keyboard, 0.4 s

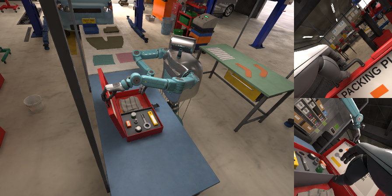R 35 843 960, -29 71 -64, -29 -71 -64, 50, tips 15 14 124, 21 79 125, 4 79 125. L -193 631 640, -43 89 -16, 83 46 31, 7, tips 15 -33 124, 22 -54 126, 4 -54 126. Base. Camera 1030, 6 68 73, 100 -9 0

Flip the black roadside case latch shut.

L> d19 r5 w7 x7 thumb 1 -14 -4 index -1 8 -5 middle 1 4 -2
